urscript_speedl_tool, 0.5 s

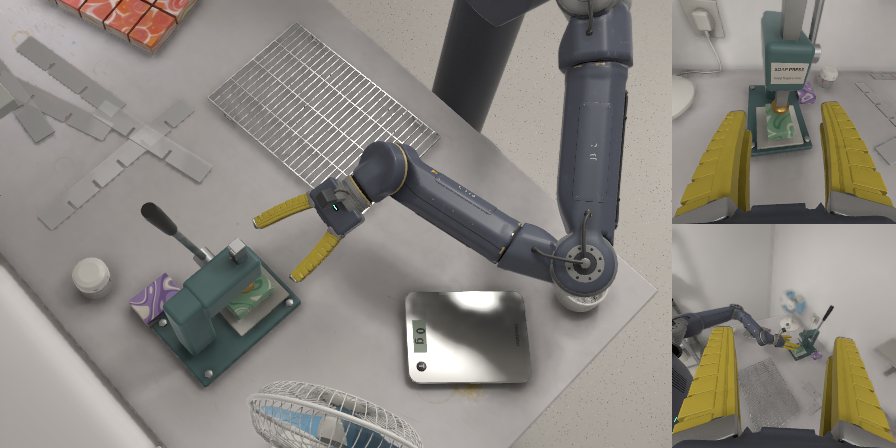R -44 840 1010, 22 28 -94, -97 -3 -23, 110. L -60 1350 533, -79 37 -48, -58 -21 79, 88. Camera 1488, 3 92 40, 100 -3 0

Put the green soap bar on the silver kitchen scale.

speedl(in_tool([0.000, 0.000, 0.000, 0.00, 0.00, 0.00]), a=5) # right
rq_move(0) # right
speedl(in_tool([-0.093, 0.002, 0.005, 0.35, -0.33, 0.24]), a=5) # left
rq_move(51) # left
